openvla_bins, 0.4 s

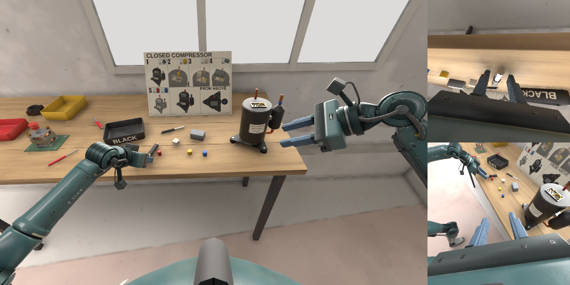R 188 -19 469, -72 20 67, 29 -78 55, 43. L -261 61 687, 17 12 98, -97 -18 19, 38. Base. Head 0 42. Camera 524, 0 -74 -67

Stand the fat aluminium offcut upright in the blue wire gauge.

128 128 128 128 128 128 100 128 128 128 128 128 128 0 128 128 128 128 128
